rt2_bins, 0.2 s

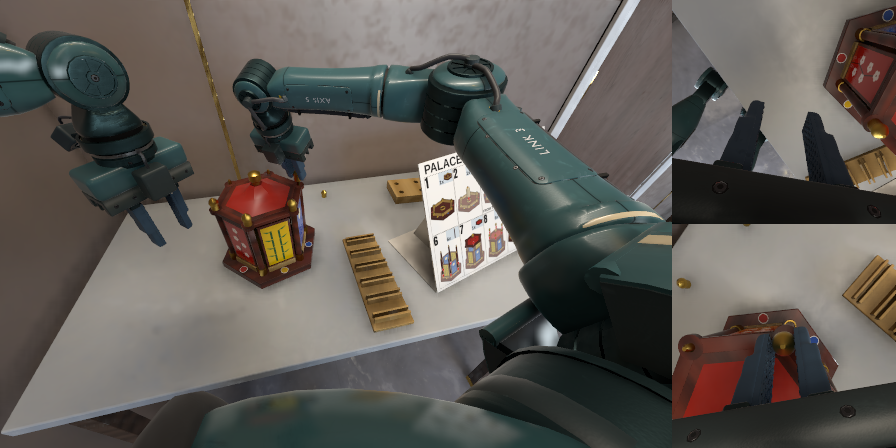R 601 -196 216, 20 -28 -94, -79 -61 2, 19. L 470 52 260, 0 1 -100, 53 -85 -1, 34. Base. Head -28 43. Camera 103 -39 528, 65 -34 -68, -46 -89 0

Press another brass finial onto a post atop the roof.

0 128 128 123 128 128 128 251 128 128 128 128 128 128 175 128 128 128 128 128
